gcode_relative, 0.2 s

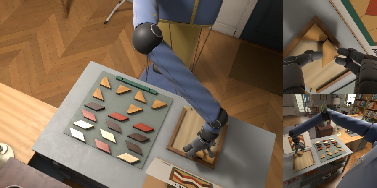R 843 185 64, 0 0 -100, 51 -86 0, 36, tips 0 -30 159, 15 29 160, -15 27 160. Camera 1303 -52 1411, -48 -7 -88, -18 98 2

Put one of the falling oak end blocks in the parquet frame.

G91 G1 X0.2 Y-1.2 Z-0.4 A0.0 B0.0 C0.0 S20.9
